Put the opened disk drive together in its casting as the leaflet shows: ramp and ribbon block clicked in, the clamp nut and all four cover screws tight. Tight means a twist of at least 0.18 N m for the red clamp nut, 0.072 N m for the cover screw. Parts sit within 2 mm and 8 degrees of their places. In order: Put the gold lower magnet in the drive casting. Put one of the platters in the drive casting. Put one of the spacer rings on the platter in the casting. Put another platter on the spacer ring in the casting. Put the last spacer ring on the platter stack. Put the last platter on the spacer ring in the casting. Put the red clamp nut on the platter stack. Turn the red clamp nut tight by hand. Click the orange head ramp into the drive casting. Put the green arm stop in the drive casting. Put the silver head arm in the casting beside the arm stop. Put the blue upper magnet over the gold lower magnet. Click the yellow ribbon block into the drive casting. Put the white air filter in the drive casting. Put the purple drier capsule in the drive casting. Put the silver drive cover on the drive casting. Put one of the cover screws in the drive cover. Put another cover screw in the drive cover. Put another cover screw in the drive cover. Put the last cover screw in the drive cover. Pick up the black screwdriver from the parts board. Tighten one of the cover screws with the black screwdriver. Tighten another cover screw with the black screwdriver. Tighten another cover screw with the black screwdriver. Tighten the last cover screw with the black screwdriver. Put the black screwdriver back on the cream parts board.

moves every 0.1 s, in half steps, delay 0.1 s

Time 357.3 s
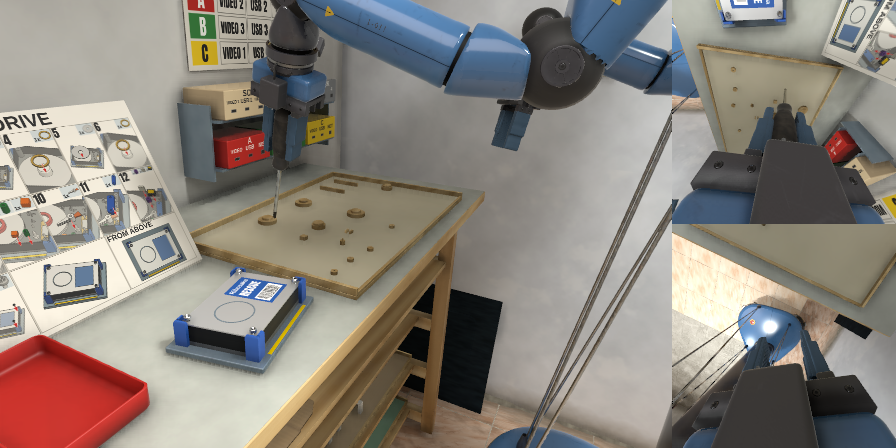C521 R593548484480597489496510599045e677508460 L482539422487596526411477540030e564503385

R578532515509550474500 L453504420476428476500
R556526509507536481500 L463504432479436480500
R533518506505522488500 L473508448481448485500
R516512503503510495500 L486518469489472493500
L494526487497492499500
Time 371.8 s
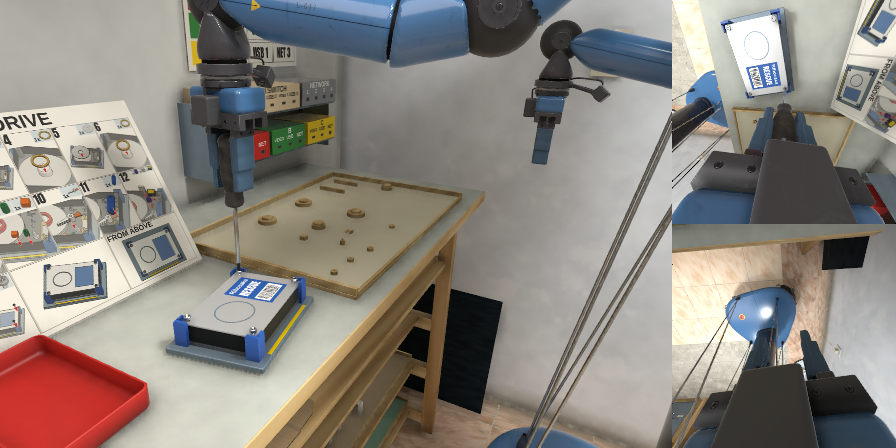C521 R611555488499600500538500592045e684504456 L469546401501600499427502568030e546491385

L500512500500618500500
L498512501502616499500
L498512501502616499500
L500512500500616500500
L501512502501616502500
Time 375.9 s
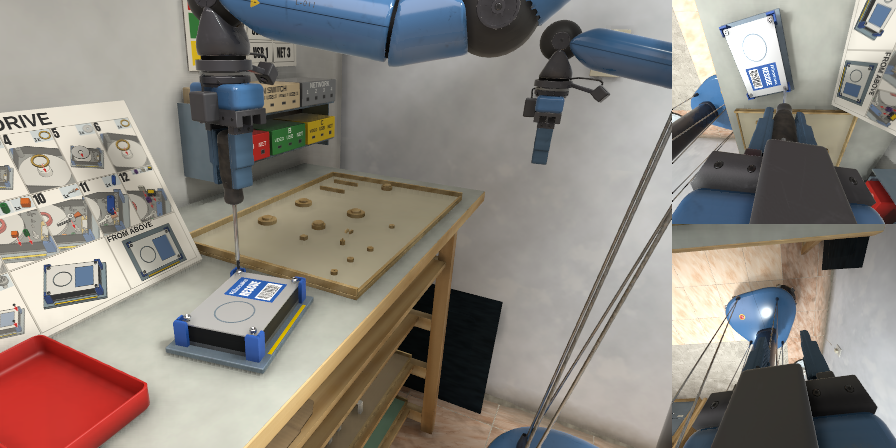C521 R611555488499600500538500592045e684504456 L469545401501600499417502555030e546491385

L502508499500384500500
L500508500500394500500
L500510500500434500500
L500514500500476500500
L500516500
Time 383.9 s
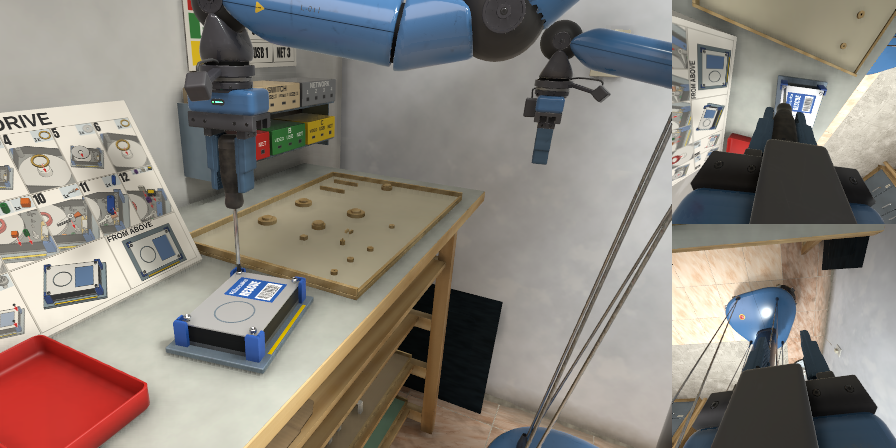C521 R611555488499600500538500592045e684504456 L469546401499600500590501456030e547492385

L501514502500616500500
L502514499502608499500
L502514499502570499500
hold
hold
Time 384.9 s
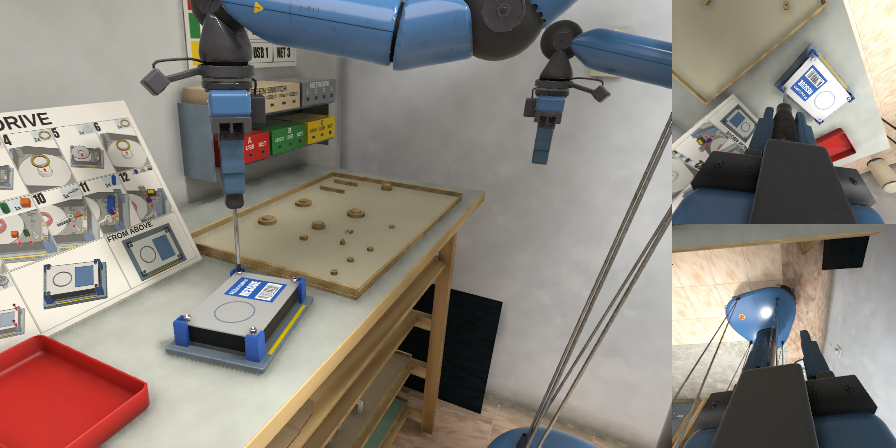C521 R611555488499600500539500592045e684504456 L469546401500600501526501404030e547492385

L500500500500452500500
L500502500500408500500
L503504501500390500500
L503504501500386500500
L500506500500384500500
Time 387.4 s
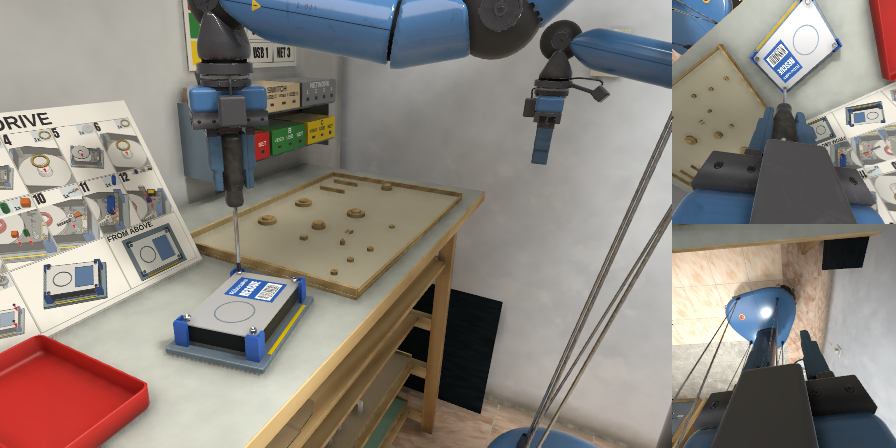C521 R611555488499600500538500592045e684504456 L469546401501600500407501464030e547491385

L500516500500508500500
L500516500500548500500
L500516500500590500500
L500514500500608500500
L499514498500612500500
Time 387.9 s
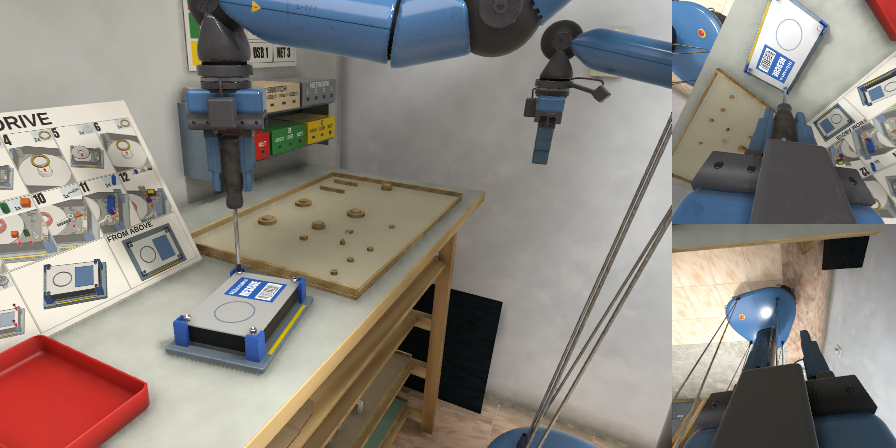C521 R611555488499600500538500592045e685504456 L469546401501600500400501508030e546491385

L499514498500614500500
L500514500500614500500
L500514500501612502500
L500514500500612500500
L498514501500614500500
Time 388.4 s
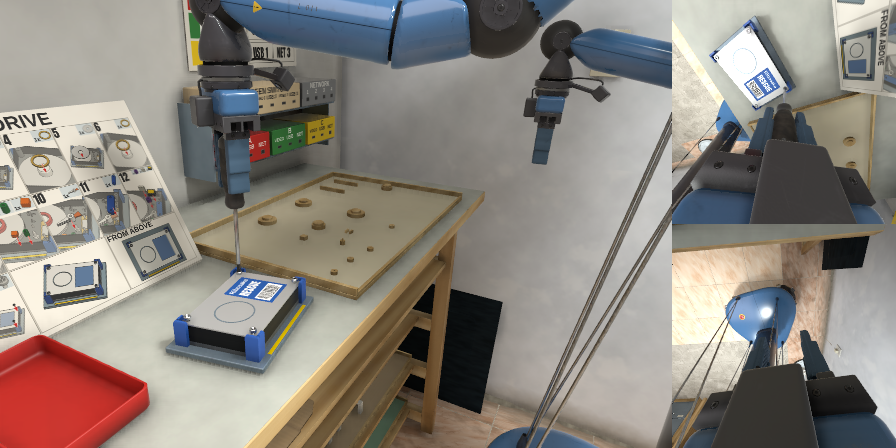C521 R611555488499600500538500592045e684504456 L469547401501600499458501591030e547491385

L498514501500614500500
L498514501500614500500
L500514500500614500500
L500514500503614501500
L500514500502612499500
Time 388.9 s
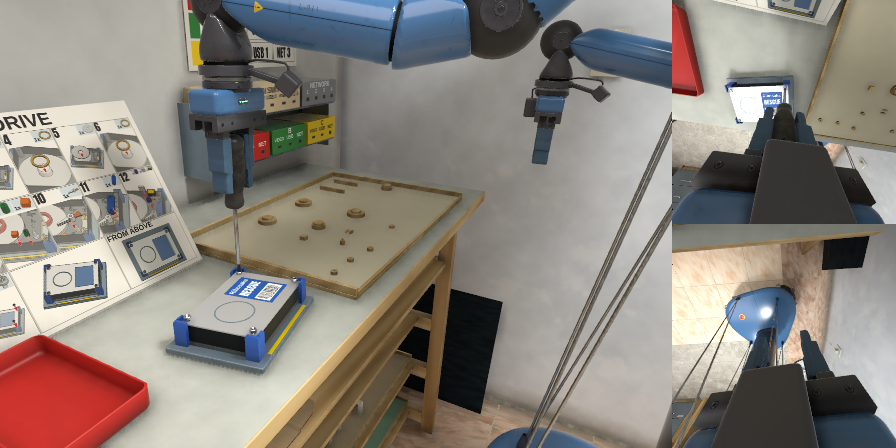C521 R611555488499600500538500592045e684504456 L469547401500600499559501581030e547491385

L499514503500612500500
L501514502500614500500
L501514502502614499500
L500514500502612499500
L501514502502612499500
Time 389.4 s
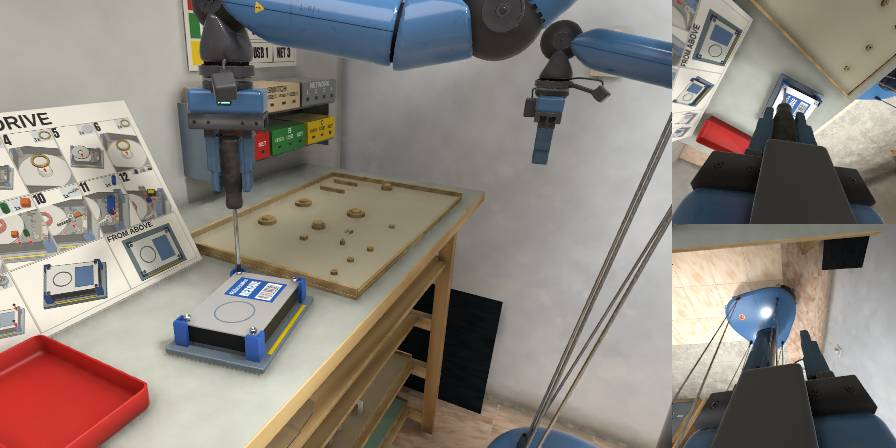C521 R611555488499600500538500592045e684504456 L469547401499600499599501489030e547492385

L501514502502614499500
L503514501500616500500
L503514501502610499500
L500514500502588499500
L500514500500558500500
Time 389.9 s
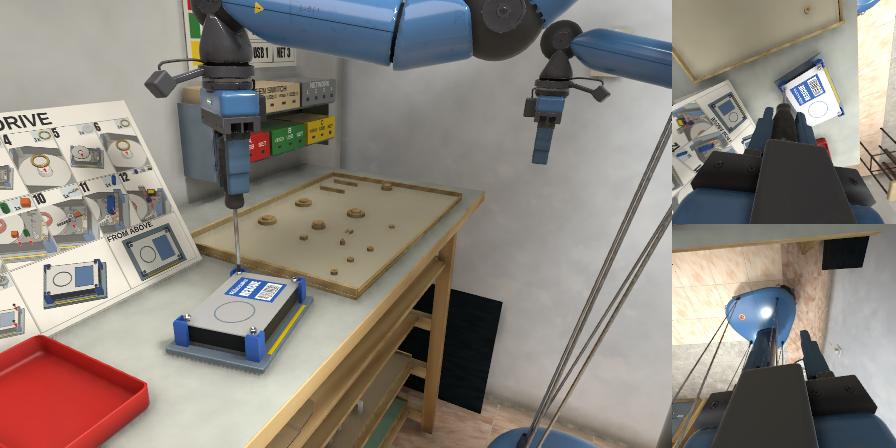C521 R611555488499600500538500592045e684504456 L469547401500600500545500411031e547492385

L501514502501532502500
hold
hold
L498512501502496499500
L498508501503486501500
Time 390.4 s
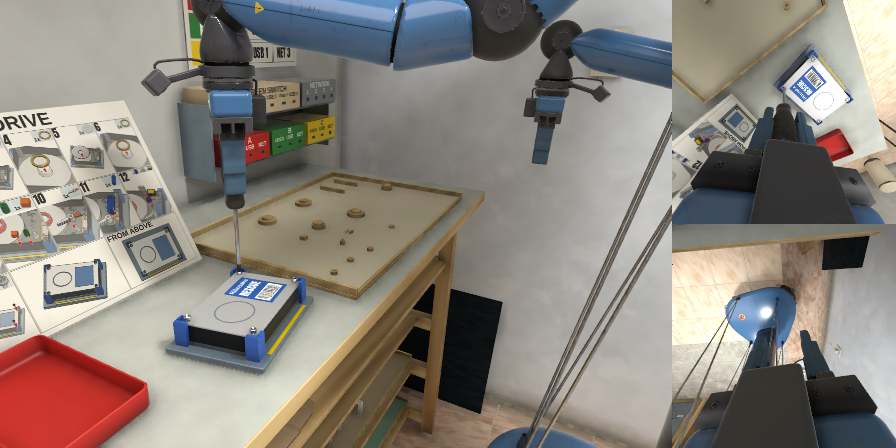C521 R611554488499600500538500592045e684504456 L469547401500600500528500404030e547492385

L498500501503480501500
L497490499501476502500
L497490490501454502500
L496500482500428500500
L495504478499416498500
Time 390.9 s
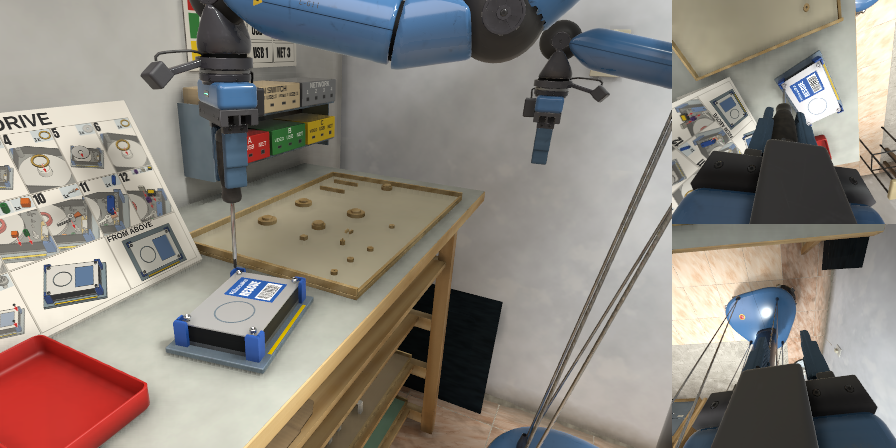C521 R611555488499600500539500592045e684504456 L468544400499600501557501418030e548492384

L495504477500412500500
L493504477500412500500
L493504477500412500500
L493502477500412500500
L495504478500412500500
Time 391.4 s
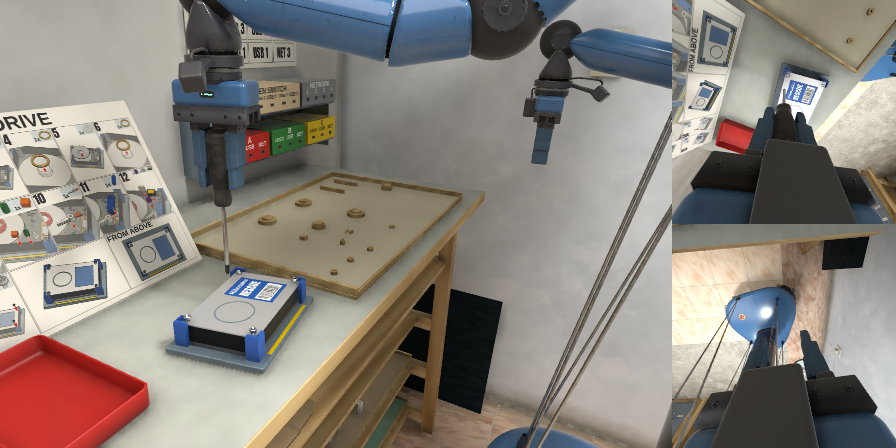C521 R611555488499600500539500592045e684504456 L467543394499600500599501487030e546491382

L495504478500412500500
L495504478500412500500
L493506479500412500500
L493508479500412500500
L496506480500412500500
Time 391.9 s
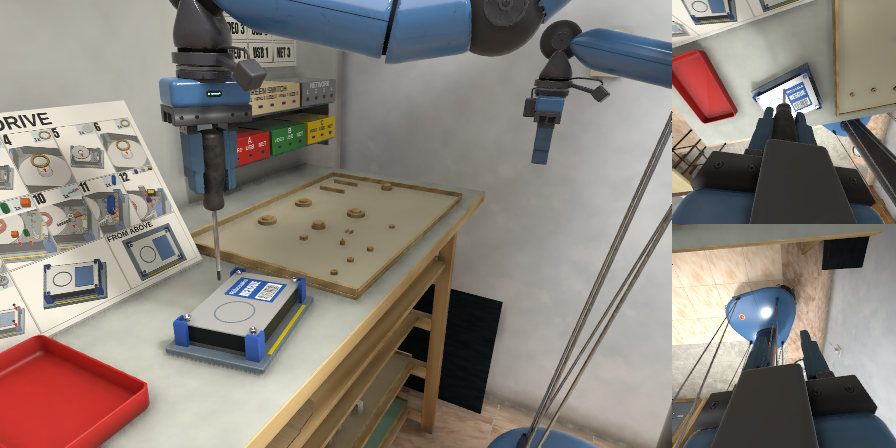C521 R611555488499600500539500592045e684504456 L465543388499600499576501565030e545490379

L496506480500412500500
L495506478500410500500
L495506478500412500500
L496506480500412500500
L494508481500412500500
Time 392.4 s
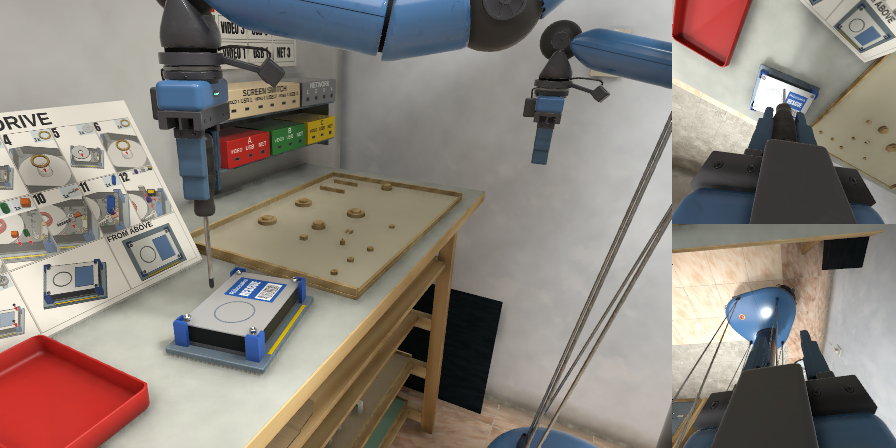C521 R611555488499600500538500592045e684504456 L464543382500600499501501600030e543489377

L493508479500412500500
L495506478500412500500
L496506480500412500500
L494506481500412500500
L494506481500412500500
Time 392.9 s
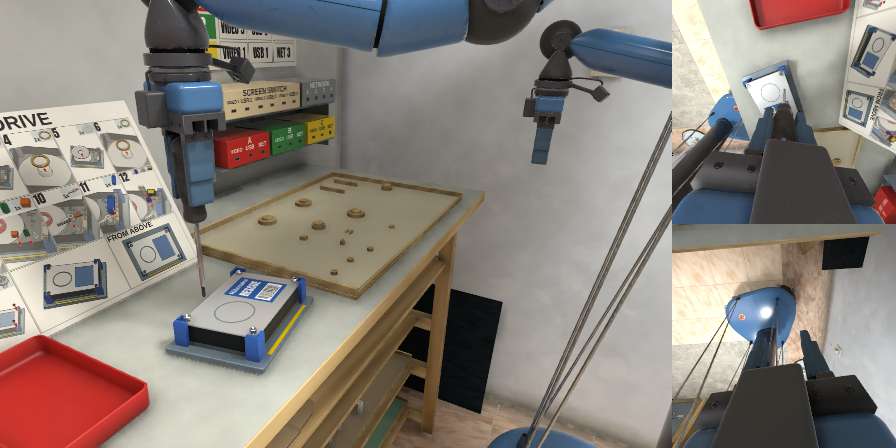C521 R611555488499600500538500592045e684504456 L462543377501600500426501568030e542487375

L494506481500412500500
L496508480500412500500
L495508478498412501500
L496506480498416501500
L494506483500422500500
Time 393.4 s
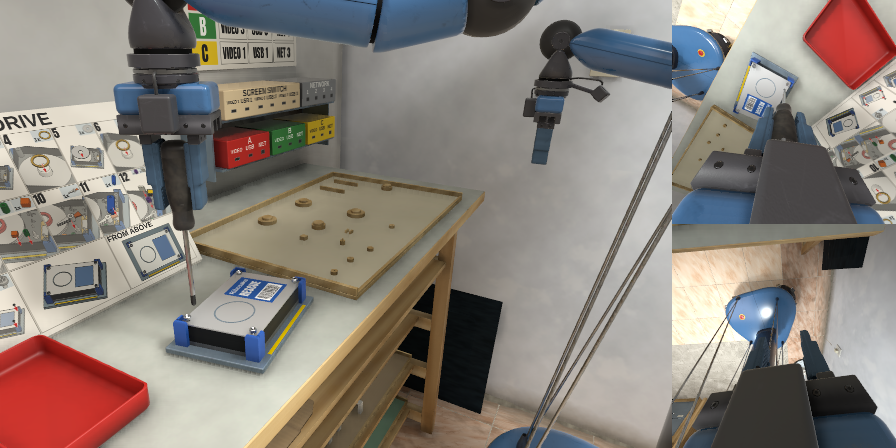C521 R611555488499600500538500592045e684504456 L461543371501600500400501491030e540486372

L496510489500444500500
L498512494501470502500
L499512498501488502500
hold
hold
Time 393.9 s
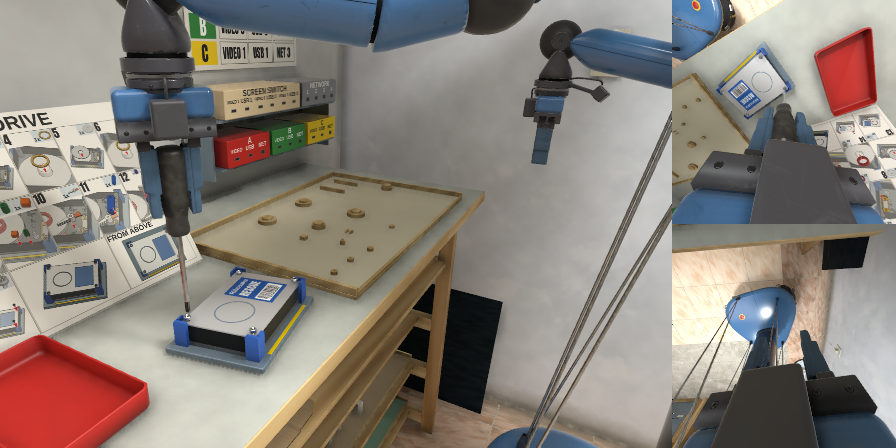C521 R611555488499600500538500592045e684504456 L460544369501600501410501456030e540485370

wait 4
L501508502498524501500
L499510504498550501500
L499510504500560500500
L498510501500556500500
L500512500500534500500
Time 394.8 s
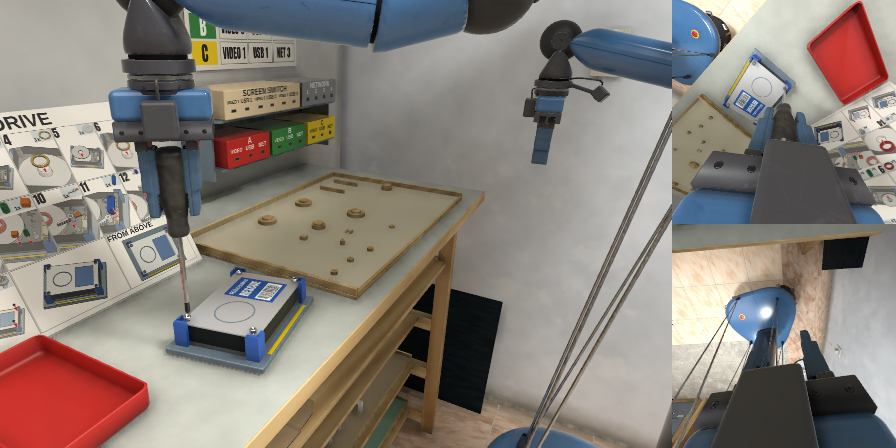C521 R611555488499600500538500592045e684504456 L460544369501600500401500485030e539485371

L500514500500512500500
L500516500
L500516500500508500500
L502514499500546500500
L502514499500590500500
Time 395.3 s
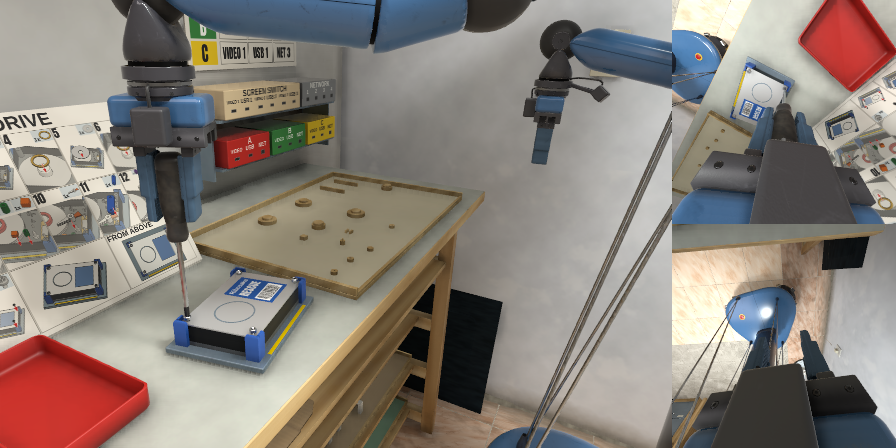C521 R611554488499600500538500592045e684504456 L459546369500600500400500503030e539484371

L500512500500608500500
L500512500500612500500
L500512500500614500500
L500512500500614500500
L500512500500614500500
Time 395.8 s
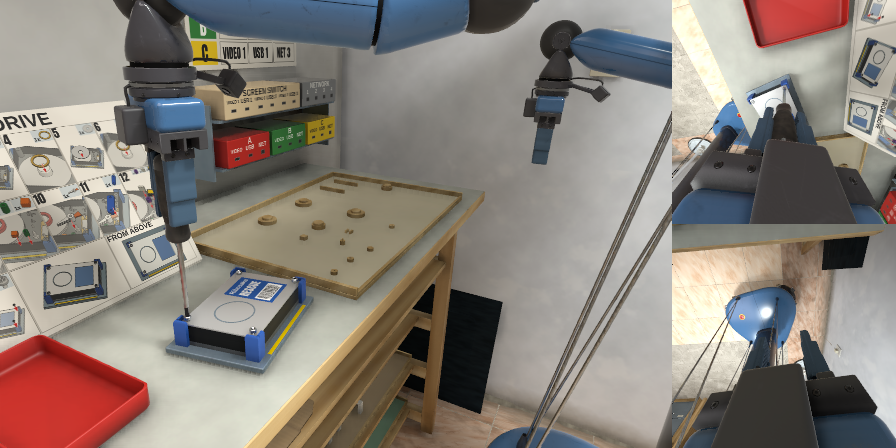C521 R611555488499600500538500592045e684504456 L460546369500600500446500584030e539485371

L500512500500614500500
L500512500500612500500
L500512500500614500500
L500512500500614500500
L500512500500614500500
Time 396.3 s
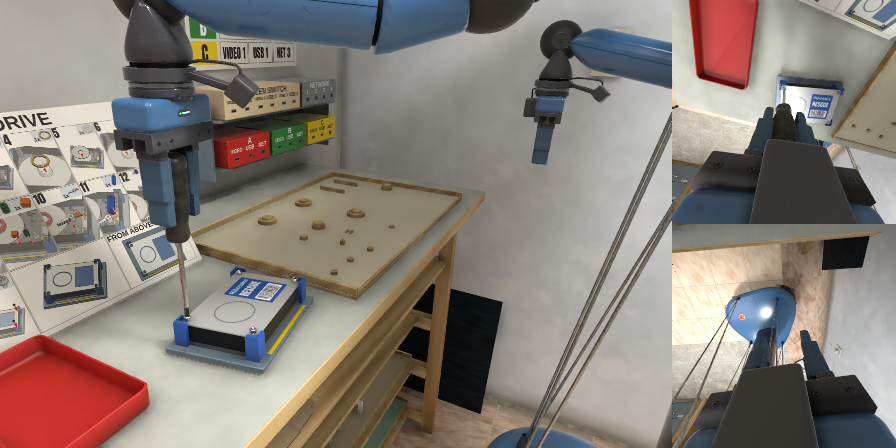C521 R611555488499600500538500592045e684504456 L459546369500600500548500588030e539485371

L500512500500612500500
L500512500500614500500
L500512500500614500500
L502512499500606500500
L502512499500566500500
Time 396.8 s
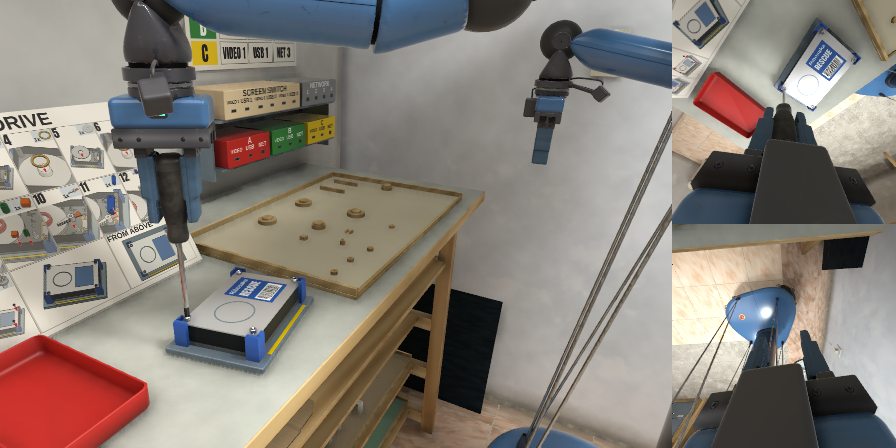C521 R611555488499600500539500592045e684504456 L459546370500600500600500499030e539485371

hold
L500512500
L500512500500500500500
hold
hold
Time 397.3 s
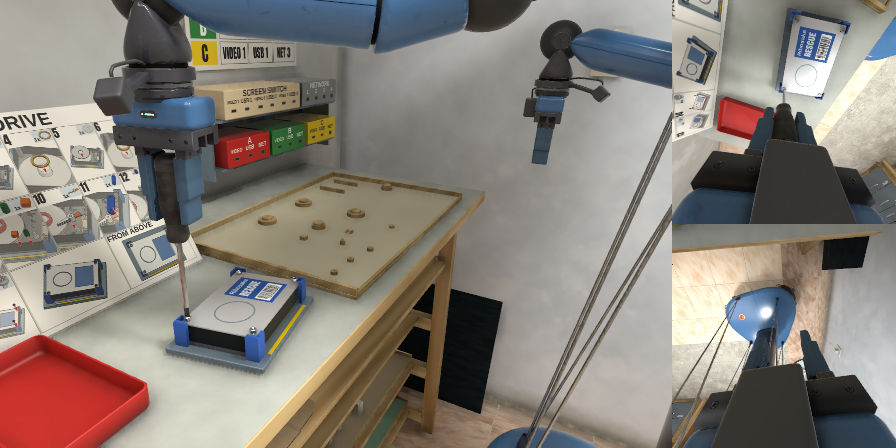C521 R611555488499600500538500592045e684504456 L459546370500600500595500470030e539485371

L500506500
L500500500500490500500
L500498500500450500500
L500500500500408500500
L502504499500390500500
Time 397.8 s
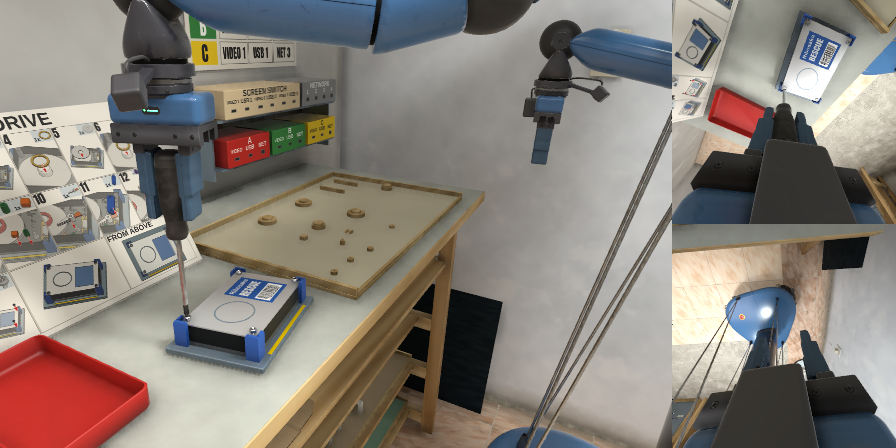C521 R611555488499600500538500592045e684504456 L459545369500600500600500496030e539485371

L500506500500386500500
L500506500500384500500
L500506500500384500500
L500508500500386500500
L500508500500386500500
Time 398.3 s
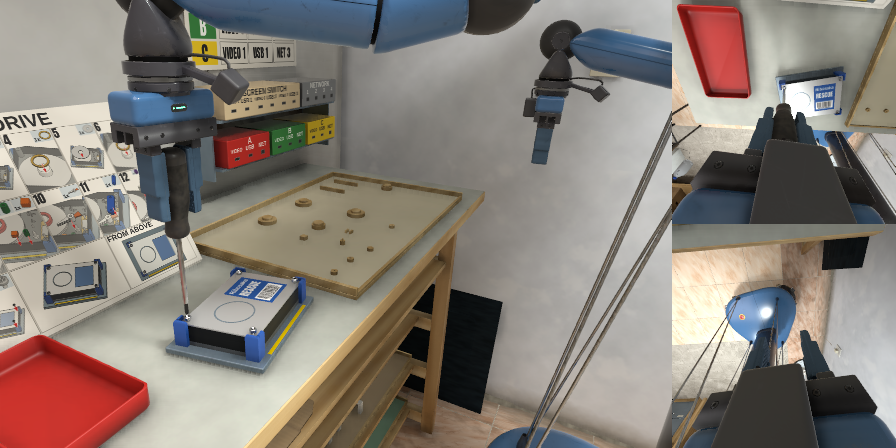C521 R611555488499600500538500592045e684504456 L459545369500600500550500587030e540485371

L500506500500384500500
L502506499500384500500
L502506499500384500500
L500506500500384500500
L500506500500386500500
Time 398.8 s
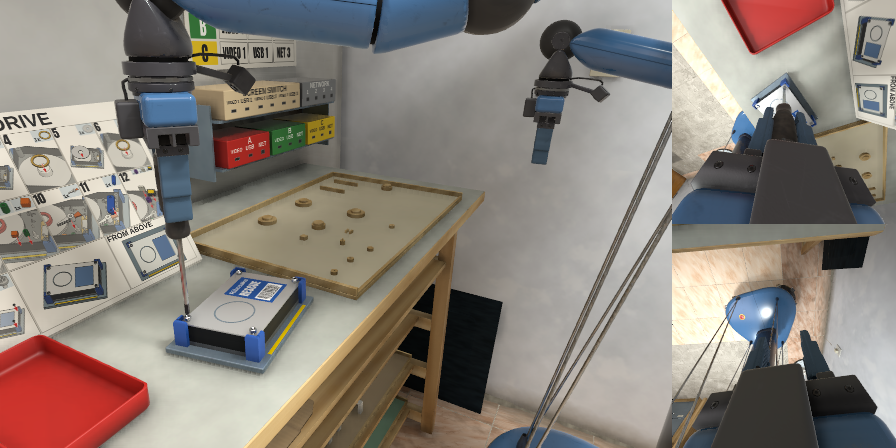C521 R611555488499600500538500592045e684504456 L460545369500600500446500584030e540485371

L500508500500386500500
L500508500500384500500
L500506500500384500500
L502506499500386500500
L502508499500386500500
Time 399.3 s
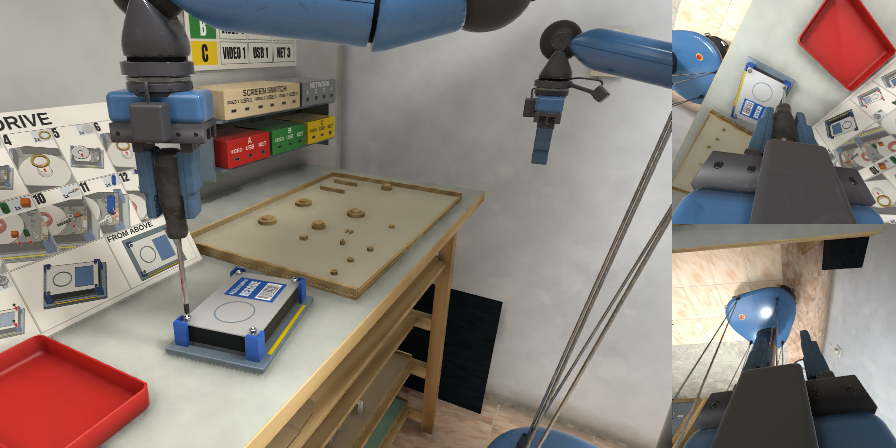C521 R611555488499600500538500592045e684504456 L459545369501600500400501490030e539485371

L502508499500384500500
L501506502500384500500
L501506502498386501500
L500508500498394501500
L500510500500432500500
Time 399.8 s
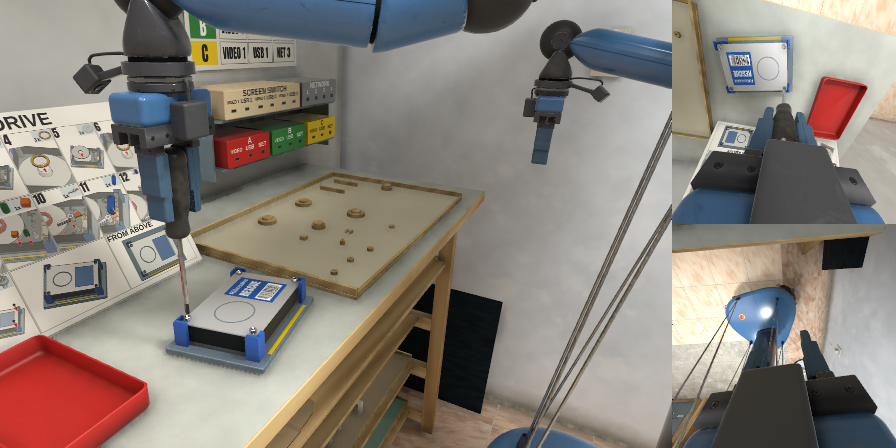C521 R611555488499600500538500592045e684504456 L460545369501600500462500408030e539485371

L500514500
L500516500
L502516499500508500500
L502514499500548500500
L500512500500592500500
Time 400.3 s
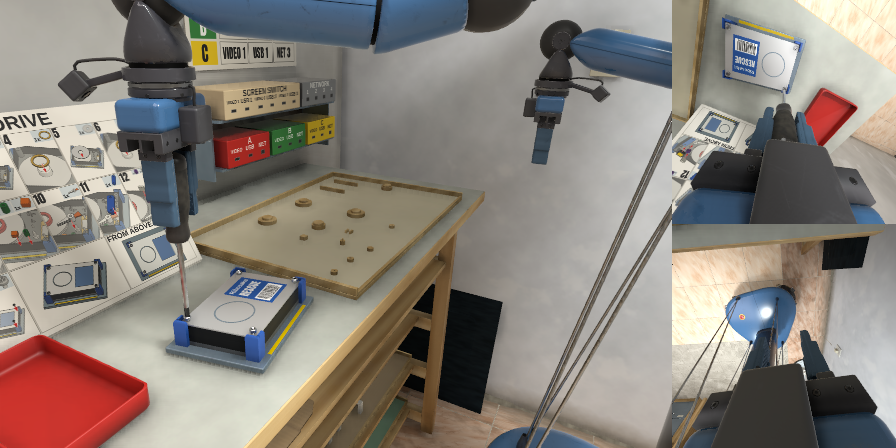C521 R611554488499600500538500592045e684504456 L460546369500600500474500403030e539485371

L500512500500612500500
L500512500500616500500
L500512500500618500500
L500512500500618500500
L500512500500618500500
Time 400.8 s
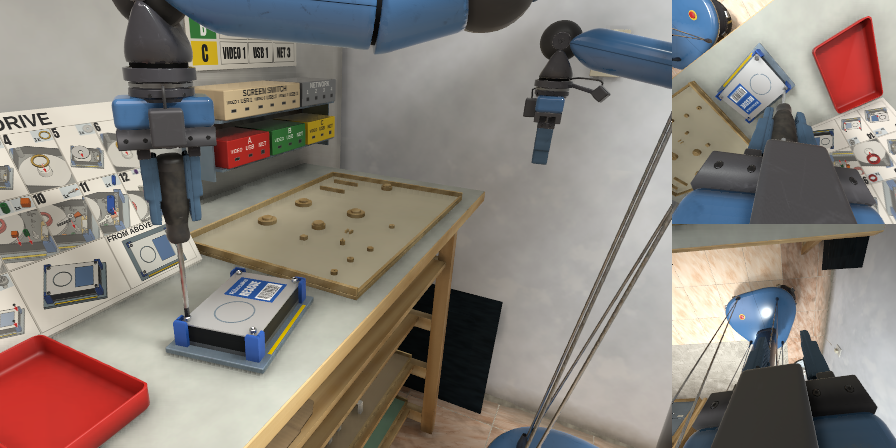C521 R611555488499600500538500592045e684504456 L460546369500600500403500474030e539485371

L500512500500616500500
L500512500500616500500
L500512500500618500500
L500512500500618500500
L500512500500616500500
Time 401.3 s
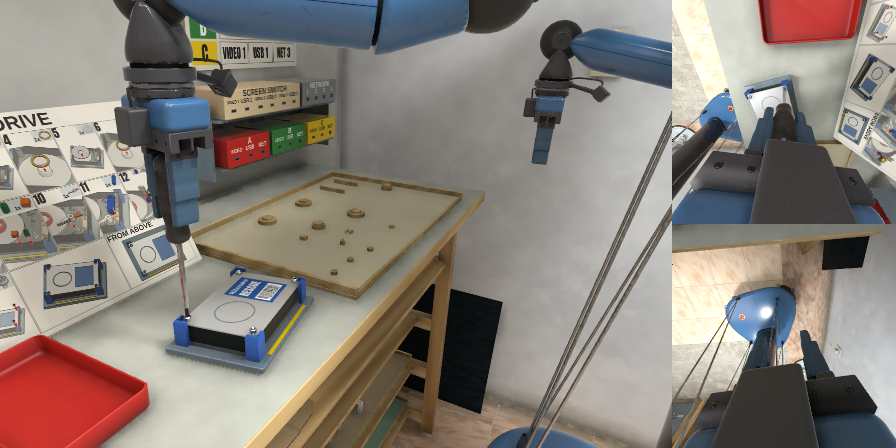C521 R611555488499600500538500592045e684504456 L459546369500600500433500574030e539485371

L500512500500616500500
L500512500500618500500
L500512500500618500500
L500512500500616500500
L500512500500616500500
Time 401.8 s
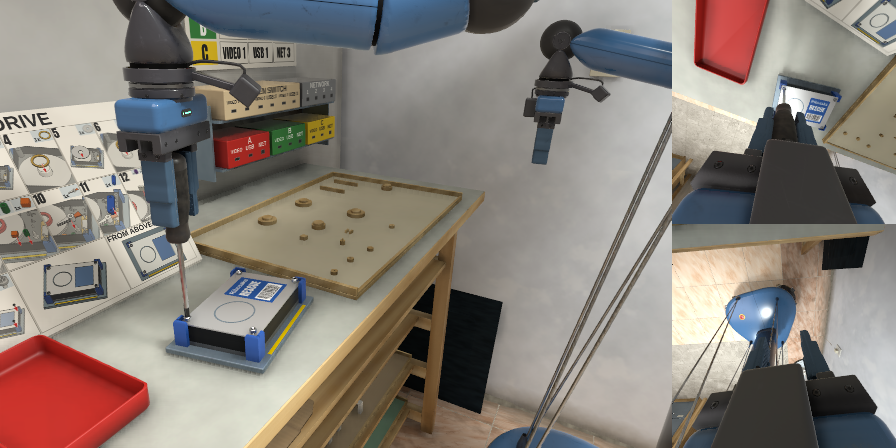C521 R611555488499600500538500592045e684504456 L459546369500600500535500594030e539485371

L500512500500616500500
L500512500500616500500
L500512500500618500500
L500512500500618500500
L502512499500610500500
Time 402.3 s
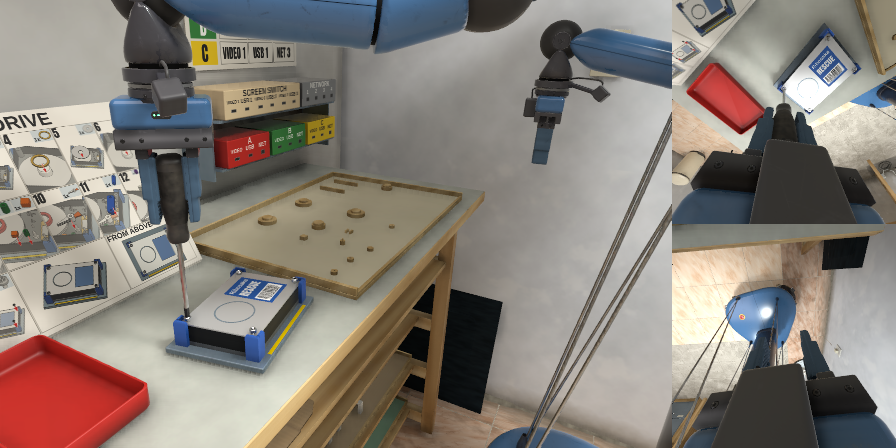C521 R611555488499600500538500592045e684504456 L459546370500600500599500512030e539485371

L502512499500568500500
L500512500500524500500
hold
hold
L500506500
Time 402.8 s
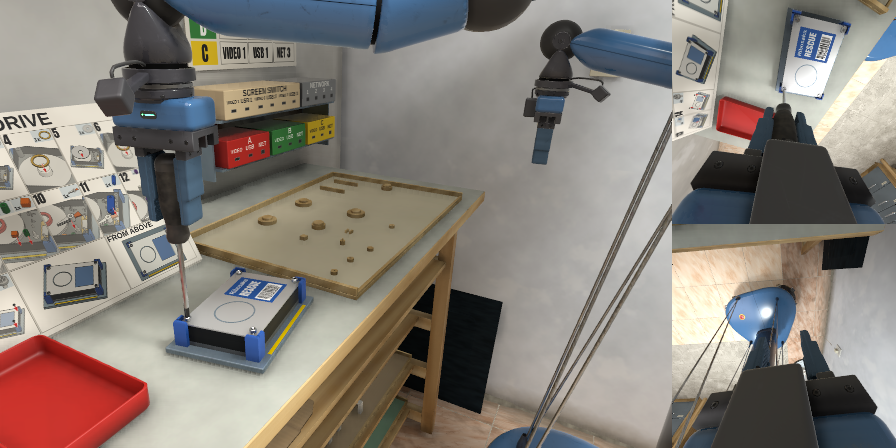C521 R611555488499600500538500592045e684504456 L459546370500600500596500471030e539484371

L500500500500494500500
L500498500500452500500
L502502499500408500500
L502504499500390500500
L500504500500386500500
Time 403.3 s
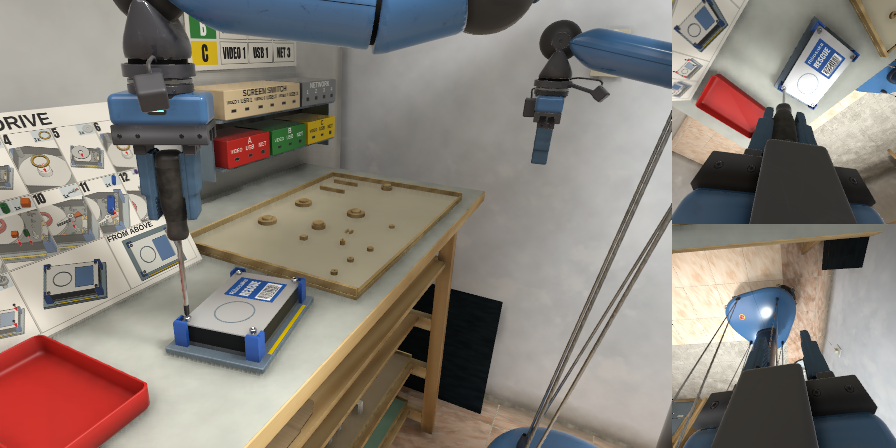C521 R611555488499600500538500592045e684504456 L460545369500600500599500517030e539485371

L500506500500384500500
L500508500500386500500
L500508500500386500500
L500506500500384500500
L500506500500384500500
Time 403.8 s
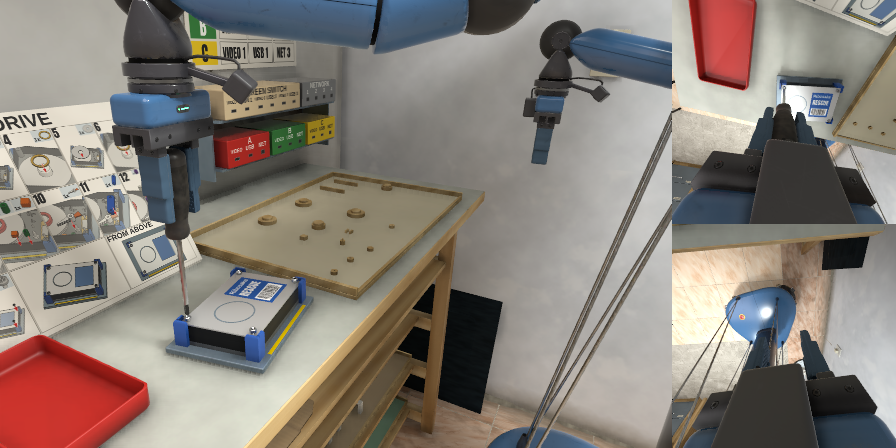C521 R611555488499600500538500592045e684504456 L459545369500600500530500595030e540485371

L500506500500386500500
L500506500500386500500
L502508499500384500500
L502508499500384500500
L500506500500384500500
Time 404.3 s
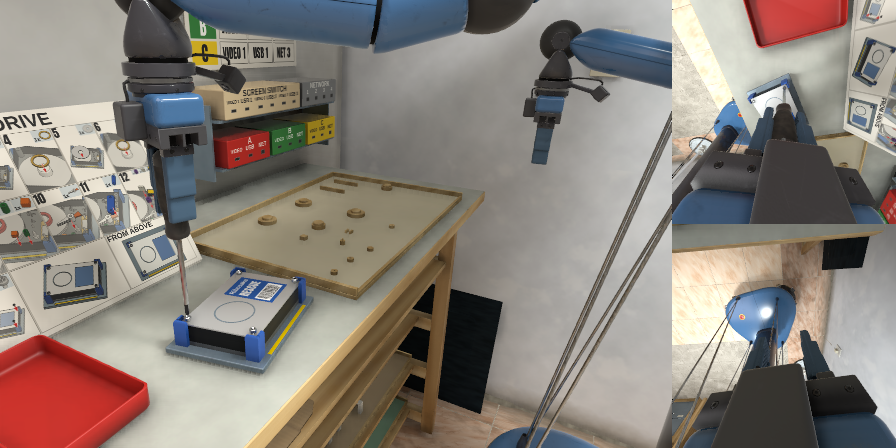C521 R611555488499600500538500592045e684504456 L460545369500600500429500570030e539485371

L500506500500384500500
L500506500500386500500
L502508499500386500500
L500506500500384500500
L501508502500384500500
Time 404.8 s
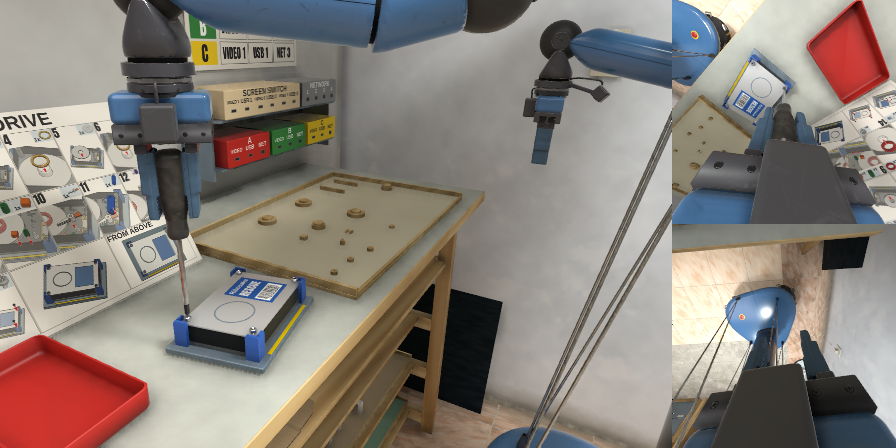C521 R611555488499600500538500592045e684504456 L460545369501600500405501469030e539485371

L500506500500386500500
L502508499500384500500
L502508499500392500500
L501510502500434500500
L500512500498478501500
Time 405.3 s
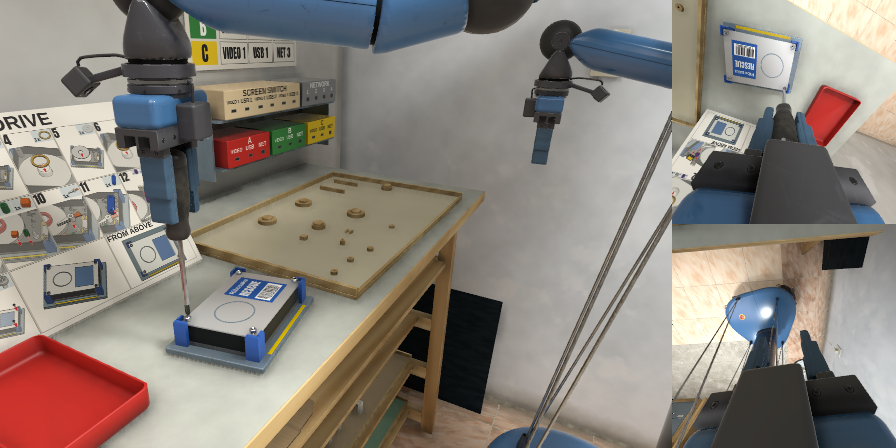C521 R611555488499600500538500592045e684504456 L460545369500600501477501403030e539485371

L500516500
L500516500500508500500
L500514500500548500500
L500514500500592500500
L500514500500612500500
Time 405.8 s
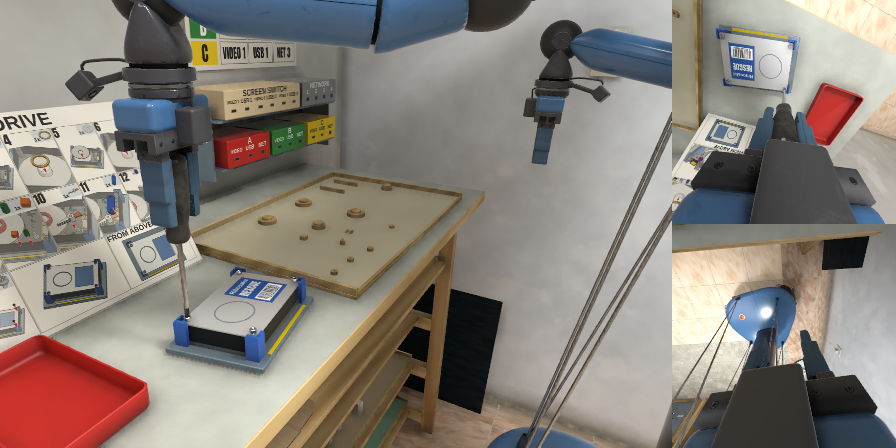C521 R611555488499600500538500592045e684504456 L460546369500600500457500410030e539485371

L500514500500616500500
L500514500500616500500
L500514500500616500500
L500514500500618500500
L500514500500618500500
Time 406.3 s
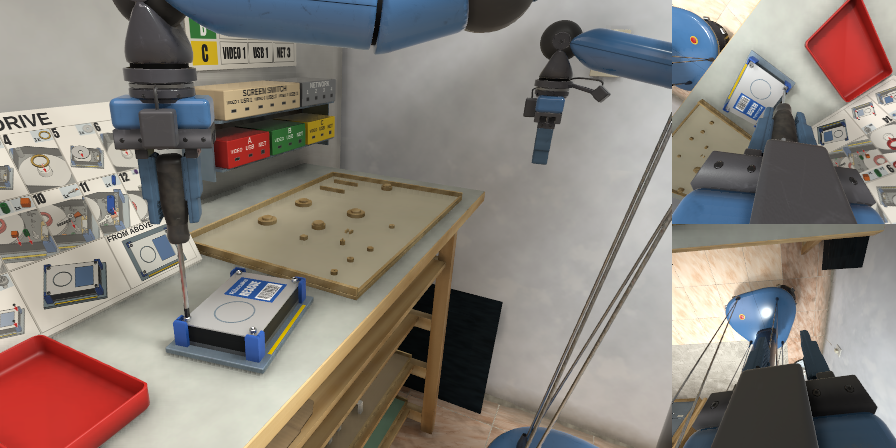C521 R611555488499600500538500592045e684504456 L460546369500600499400500495030e539485371

L500514500500618500500
L500514500500616500500
L500514500500616500500
L500514500500618500500
L500514500500618500500
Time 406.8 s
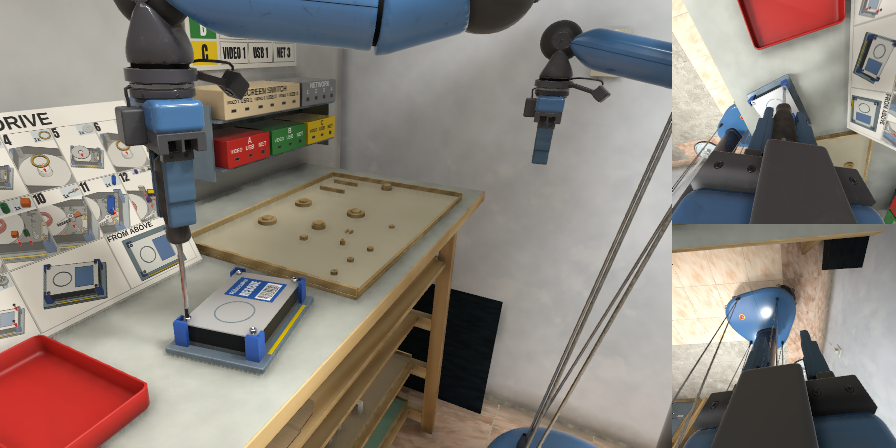C521 R611555488499600500538500592045e684504456 L460546369500600500450500587030e539485371

L500514500500616500500
L500514500500616500500
L500514500500616500500
L500514500500616500500
L500514500500618500500
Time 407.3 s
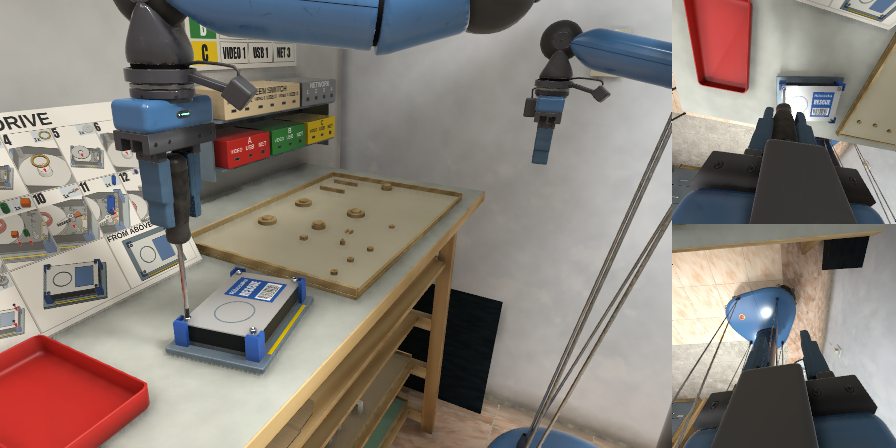C521 R611555488499600500538500592045e684504456 L460546370500600500554500584030e539485371

L500514500500618500500
L500514500500616500500
L500514500500616500500
L500514500500610500500
L500514500500568500500
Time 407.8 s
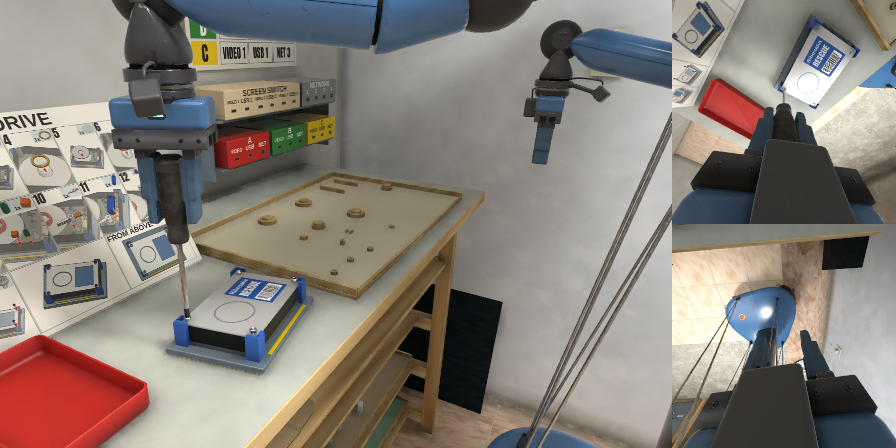C521 R611555488499600500538500592045e684504456 L460546370500600500600500491030e539485371

L500514500500526500500
hold
hold
L500506500
L500500500500492500500
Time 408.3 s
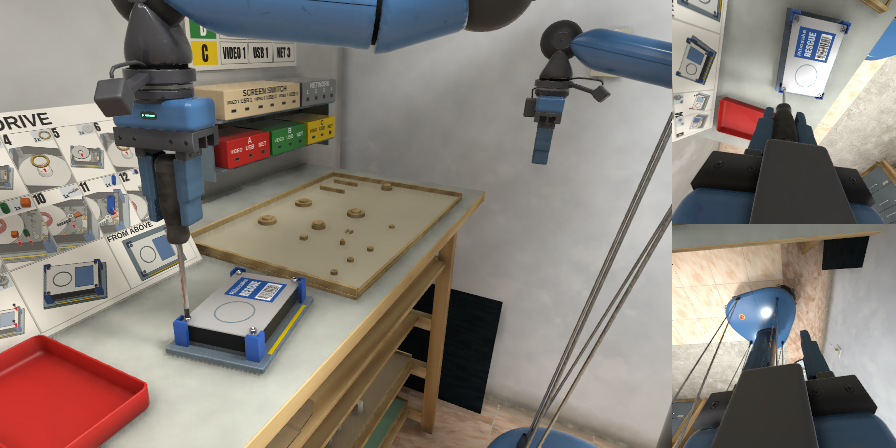C521 R611555488499600500538500592045e684504456 L460546370500600500596500470030e539485371

L500498500500452500500
L500502500500408500500
L502504499500388500500
L500504500500386500500
L500506500500384500500
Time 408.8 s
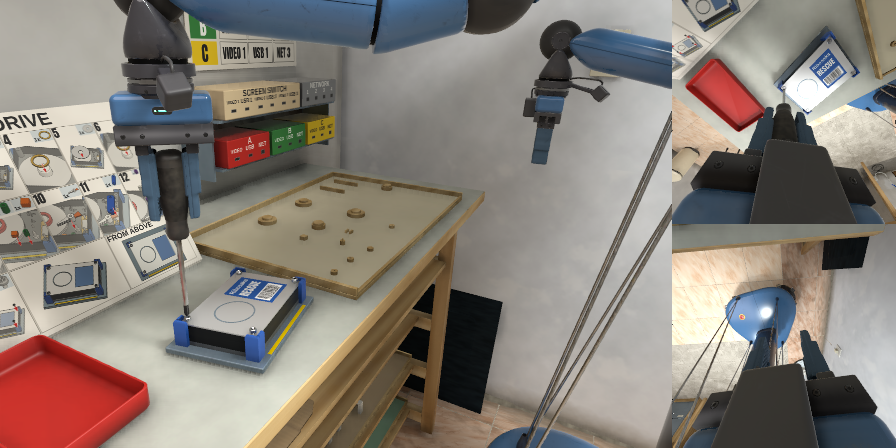C521 R611554488499600500538500592045e684504456 L460545369500600500593500538030e539485371

L500508500500384500500
L500508500500386500500
L500506500500386500500
L500506500500384500500
L502506499500384500500
